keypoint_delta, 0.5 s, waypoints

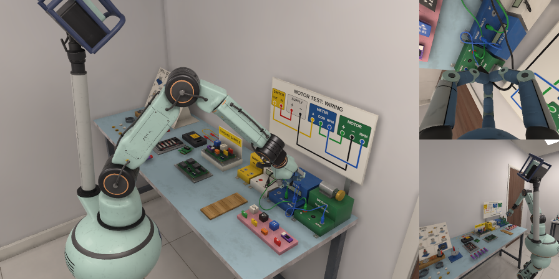R 298 785 1114, 44 79 41, 64 -60 47, 2, tips 0 -8 130, 8 3 133, -9 3 133. Base. Camera 998, -1 48 88, 100 2 0

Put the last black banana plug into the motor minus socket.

R558562466531473517521474512t500503499i491497493m510496493 B500500500
